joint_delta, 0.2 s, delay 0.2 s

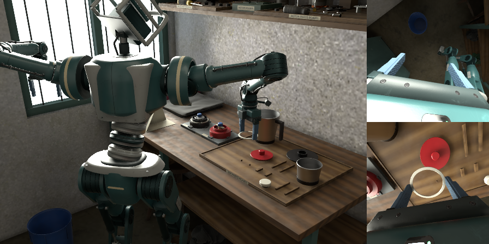R joints 22 105 -49 123 -92 61 75, 280 -440 121, -1 0 -100, -76 -65 1, 83. L joints 56 131 -56 129 111 -82 13, 196 476 285, -1 0 -100, 17 -99 0, 110. Torso joints 398. Base. Camera -1211 -536 779, 90 23 -38, 24 -97 -3

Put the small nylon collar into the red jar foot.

R556242634444402771514490 B500500500
